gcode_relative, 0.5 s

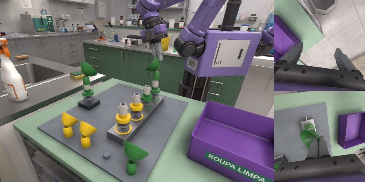R 236 -452 231, 21 23 -95, 63 71 31, 6. L 423 18 282, 0 0 -100, 0 100 0, 94. Base. Camera 810 -666 371, -88 19 -44, 20 98 4

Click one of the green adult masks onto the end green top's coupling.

T1 G91 G1 X-0.3 Y-0.6 Z-14.0 A0.0 B0.0 C0.0 S0.0
